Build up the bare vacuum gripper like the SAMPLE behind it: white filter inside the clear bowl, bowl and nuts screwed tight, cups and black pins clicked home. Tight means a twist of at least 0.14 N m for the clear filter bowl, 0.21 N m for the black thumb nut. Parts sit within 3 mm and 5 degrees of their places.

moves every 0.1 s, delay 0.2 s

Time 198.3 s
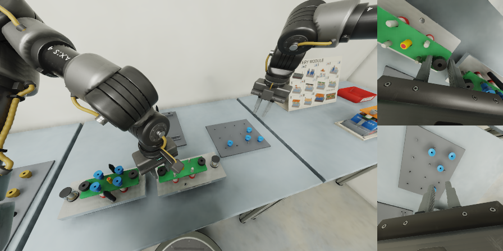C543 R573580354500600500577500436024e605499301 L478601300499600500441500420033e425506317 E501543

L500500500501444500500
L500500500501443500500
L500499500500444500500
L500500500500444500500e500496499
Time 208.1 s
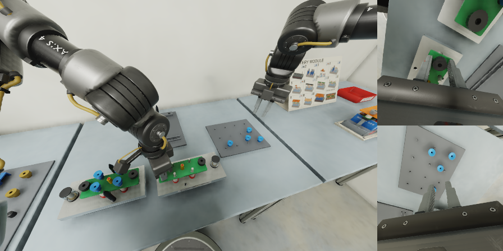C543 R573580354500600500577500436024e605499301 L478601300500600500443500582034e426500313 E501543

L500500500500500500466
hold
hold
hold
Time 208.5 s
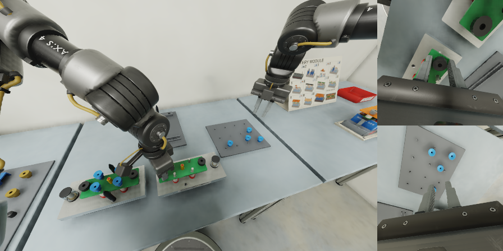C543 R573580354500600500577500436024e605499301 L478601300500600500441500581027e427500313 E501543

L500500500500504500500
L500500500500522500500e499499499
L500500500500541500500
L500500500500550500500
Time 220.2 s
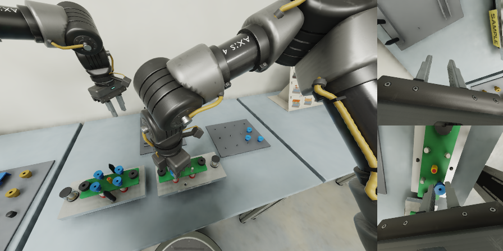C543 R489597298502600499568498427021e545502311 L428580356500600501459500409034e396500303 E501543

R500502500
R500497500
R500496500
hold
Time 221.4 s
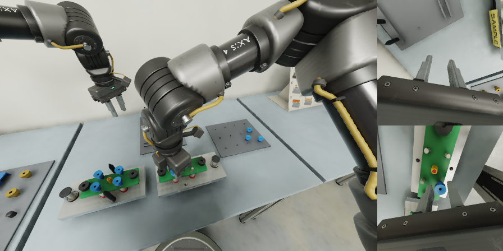C543 R489597298502600498568497427030e545502311 L428580356500600500459500409034e396500303 E501543

R502482500
R509477505
R518478512500498500500
R531490520500496500500
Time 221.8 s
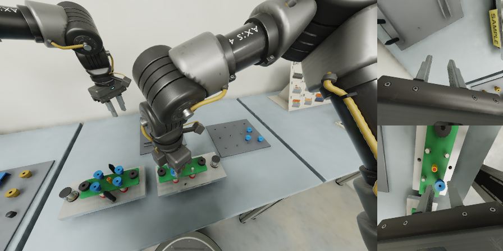C543 R491590299502600498568497427030e548499309 L428581356500600500459500409034e396500303 E501543

R542503527500495500500e540499505
R547510530500494500500
R548511531501494500500
R546511530501494500500
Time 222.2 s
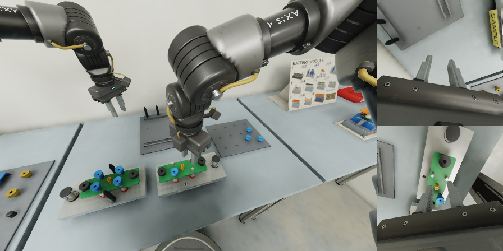C543 R506590310501600498573497432030e564498310 L428581356500600500459500409034e396500303 E501543

R546510529501494500510
R546510530500494500500
R547510530500494500500e538508497
R547511530501494500500e535508495
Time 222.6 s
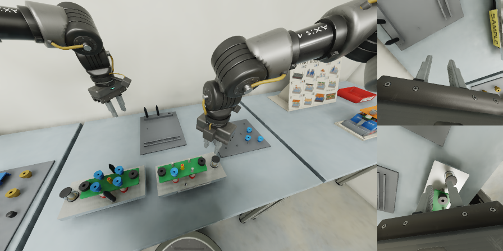C543 R526594323501600499579498439030e583503312 L428581356500600500459500409034e396500303 E501543

R546511530501494500500e533509495
R546511530501494500500
R547510531501494500500
R547510530501494500500
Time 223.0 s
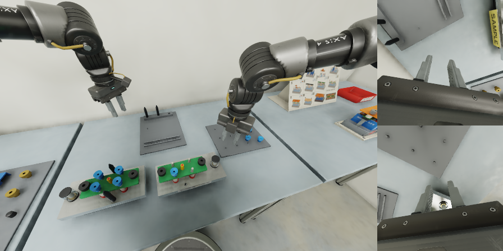C543 R548599337500600499585499447040e597507310 L428581356500600500459500409034e396500303 E501543

R546510530501494500500
R545513530501493500500
R541515527500494500500
R528519519500496500500
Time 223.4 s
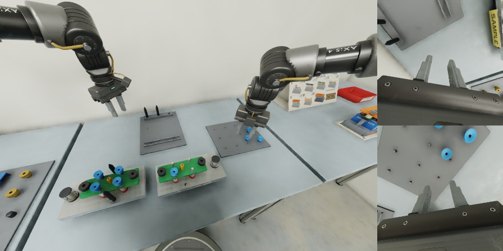C543 R566604349500600500589500454040e607512308 L428581356500600500459500409034e396500303 E501543

R514521510501498500500e507519505
R504515503e505514504
Re502506502
hold
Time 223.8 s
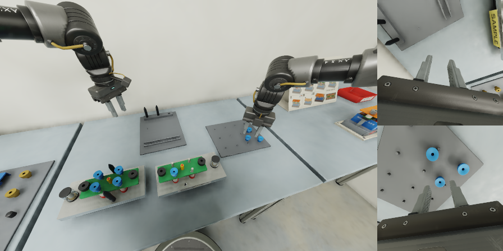C543 R574612354500600500591500458040e611519310 L428581356500600500459500409034e396500303 E501543

hold
R499507500
R499515500500499500500
R499517500
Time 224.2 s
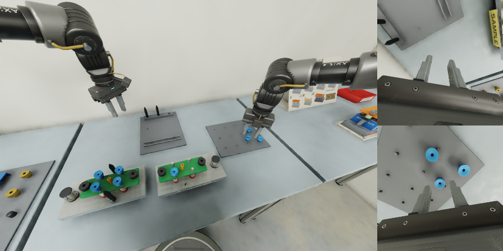C543 R574612354500600500591500458040e611520310 L428581356500600500459500409034e396500303 E501543

R500513501
R500507500
hold
hold
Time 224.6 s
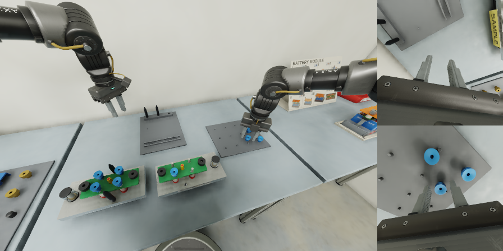C543 R573618354500600500591500459040e611523312 L428581356500600500459500409034e396500303 E501543

hold
R500500500500500500460
hold
hold
hold
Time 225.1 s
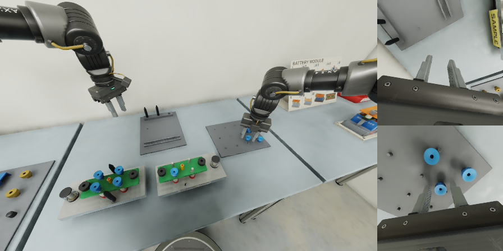C543 R573618354500600500591500459031e611523312 L428581356500600500459500409034e396500303 E501543

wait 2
R500499500
R500493500
R499486499
R495478497
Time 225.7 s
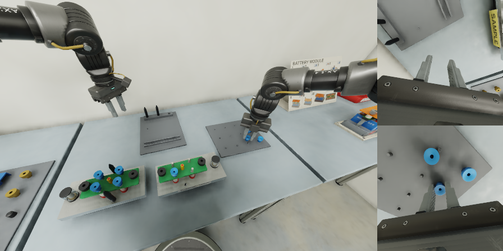C543 R573618354500600500591500459021e611523311 L428581356500600500459500409034e396500303 E501543

R488474493
R473476486500499500500
R460482478500498500500
R453485475500498500500e476485505
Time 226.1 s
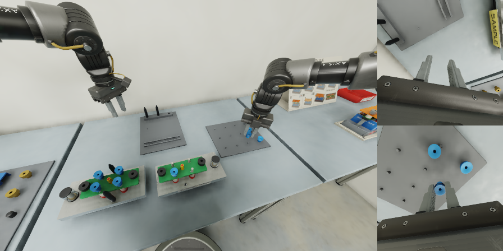C543 R570609352500600500591500459021e609517310 L428581356500600500459500409034e396500303 E501543

R451487474499498500500e472485506
R451487474499498500500e470487506
R452488474499498500500e469489506
R452488474500498500500e467488505
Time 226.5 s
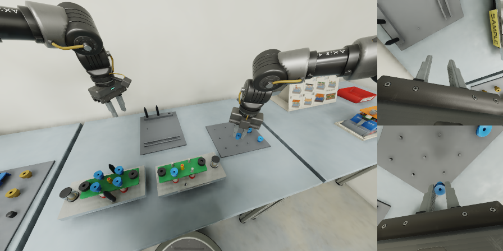C543 R550602341500600500592500462021e598511312 L428581356500600500459500409034e396500303 E501543

R451488475500498501500
R451487474500498501500
R451487474499498500500
R451487474499497500500
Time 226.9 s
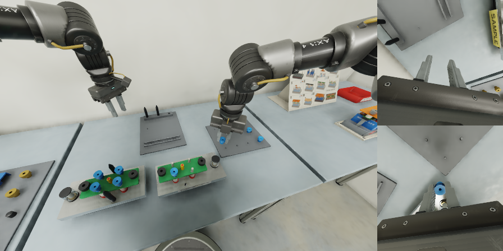C543 R529597330500600501593500464021e583506314 L428581356500600500459500409034e396500303 E501543

R451488474
R452488474500498501500e457489494
R452488475500498500500
R452489474500498500500
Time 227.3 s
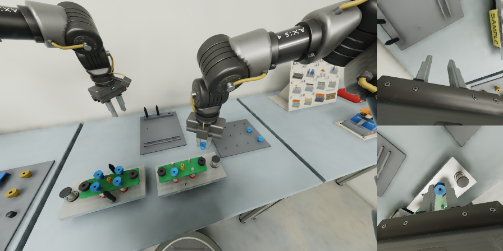C543 R509592319500600500594500467021e565502313 L428581356500600500459500409034e396500303 E501543

R454493476500498501500
R467504483500498501500
R483515491
R495513497
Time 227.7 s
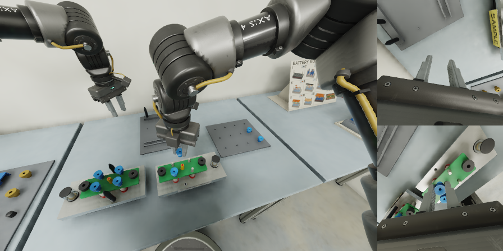C543 R489588309500600500595500470021e548500310 L428580356500600500459500409034e396500303 E501543

R500505500
hold
hold
R500503500499500498500
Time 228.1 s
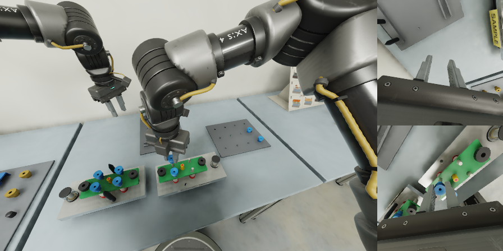C543 R486592307500600500596500471021e546502311 L428580356500600500459500409034e396500303 E501543

R501506500
R501507500499500498500
R500505500
R500505499
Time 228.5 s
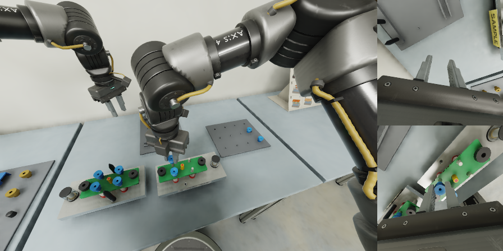C543 R487594308502600499595498470021e544504311 L428580356500600500459500409034e396500303 E501543

R500505499
R500504500
hold
hold
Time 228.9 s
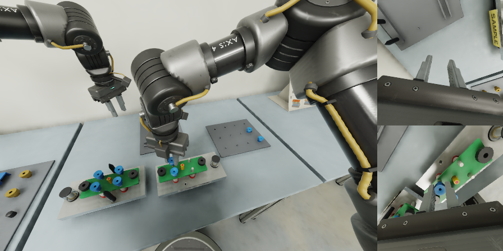C543 R487596307503600499595497470021e544505312 L428580356500600500459500409034e396500303 E501543

hold
hold
R501502500
R501505500
R500506500
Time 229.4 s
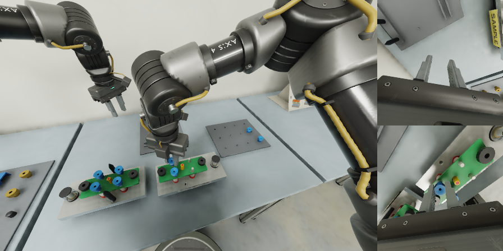C543 R487596308503600499596497470021e544505312 L428580356500600500459500409034e396500303 E501543

R500508500
hold
hold
R500502500
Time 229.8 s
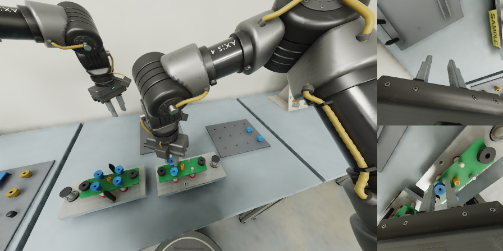C543 R487597308503600499595497470021e543506313 L428580356500600501459500409034e396500303 E501543

R500497500
hold
R500497499
hold
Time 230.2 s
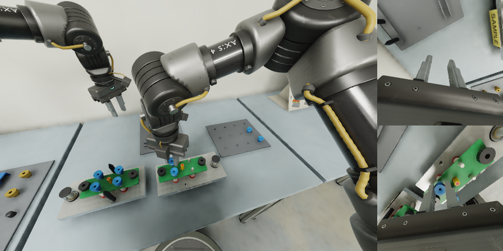C543 R487596307503600498595497470021e544505312 L428580356500600500459500409034e396500303 E501543

hold
R500498499
R500499499500500500510
R500500499500500500509
hold
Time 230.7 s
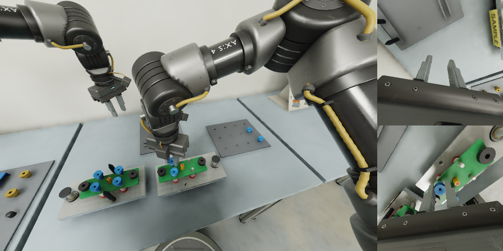C543 R487597307503600499595497470021e544505312 L428580356500600500459500409034e396500303 E501543

hold
R501499501
R501491500
R502481500e505485492
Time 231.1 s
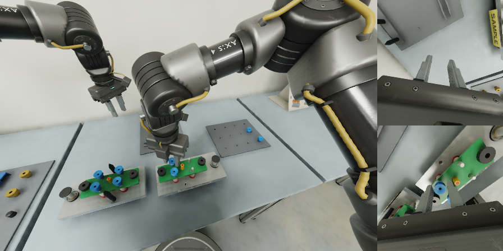C543 R487596308503600499595497470030e544505312 L428580356500600500459500409034e396500303 E501543

R508476503
R518478508
R533489514
R546502520
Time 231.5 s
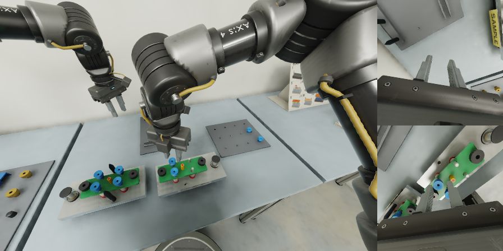C543 R490588309503600499595497470030e549499310 L428581356500600500459500409034e396500303 E501543

R551509522500500501500
R552510522
R551509522e546505501
R550509522500500500510e544505499
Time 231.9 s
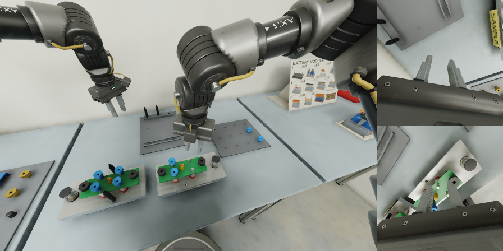C543 R510590318501600499596498470030e569501313 L428581356500600500459500409034e396500303 E501543

R550510522e543507498
R550510521
R550510521
R550509522501500500500
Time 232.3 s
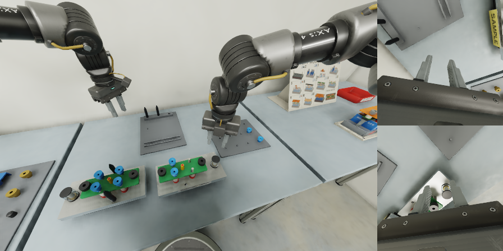C543 R534595328501600499596499471040e588505312 L428581356500600500459500409034e396500303 E501543

R551509522
R550509522
R550510521e530509489
R550510522e528508489
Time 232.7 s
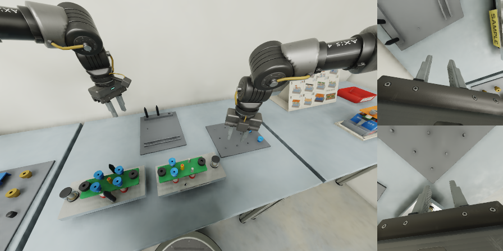C543 R553599337501600499596499471040e604510309 L428581356500600500459500409034e396500303 E501543

R550509522501500500500e525509490
R550509522
R549512521
R544514519
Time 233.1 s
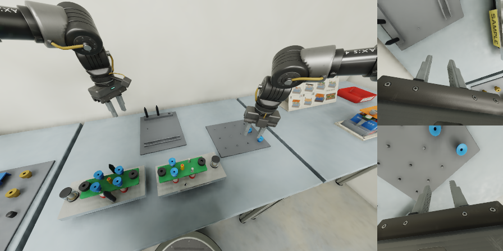C543 R574603346500600500596500471040e615514305 L428581356500600500459500409034e396500303 E501543

R530519513
R514520507
R504514502
hold
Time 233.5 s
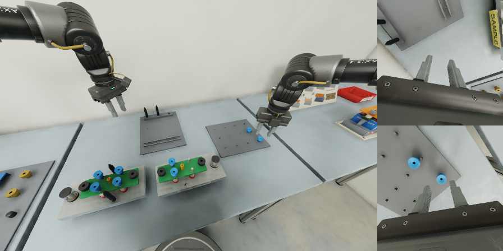C543 R588610352500600499596500471040e620520304 L428581356500600500459500409034e396500303 E501543

hold
hold
hold
hold
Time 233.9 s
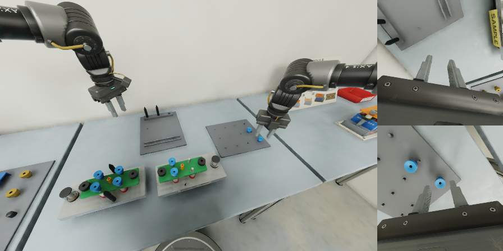C543 R588612352501600500596499471040e620521304 L428581356500600500459500409034e396500303 E501543

R500507501
R500514501
R501517501
R501514500
R500508499
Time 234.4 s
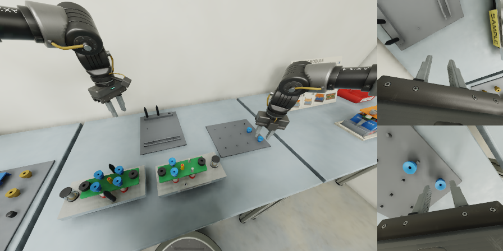C543 R588615352501600500596499471040e620523306 L428581356500600500459500409034e396500303 E501543

hold
hold
hold
R500500500500500501460
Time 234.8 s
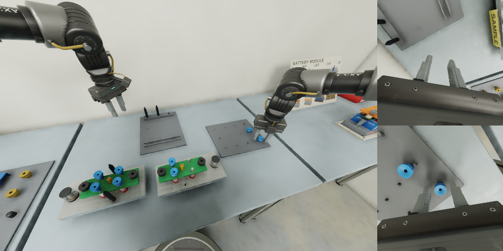C543 R588618352501600500596499471040e620525306 L428581356500600500459500409034e396500303 E501543

hold
hold
R500499500
hold
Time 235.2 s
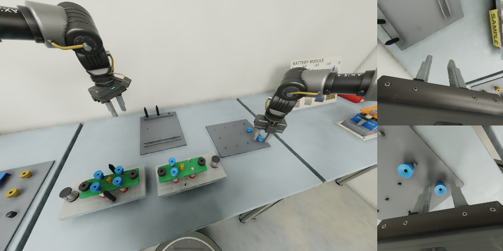C543 R588618352500600500596500471026e621525306 L428581356500600500459500409034e396500303 E501543

hold
R500499500
R500493500
R499486500e497488497
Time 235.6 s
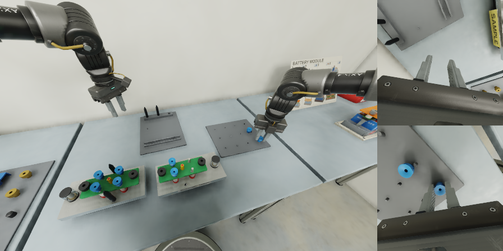C543 R588618352500600500596500471022e621525306 L428581356500600500459500409034e396500303 E501543

R495478497
R488474494
R474476488
R460481481
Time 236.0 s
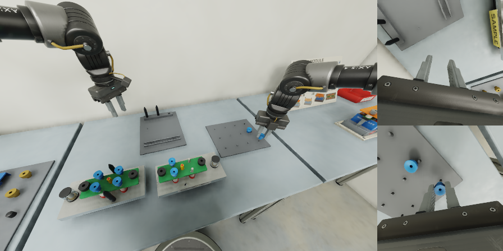C543 R586610351500600500596500471022e620519304 L428581356500600500459500409034e396500303 E501543

R453485478
R451487477
R451488478e474486509
R451488478
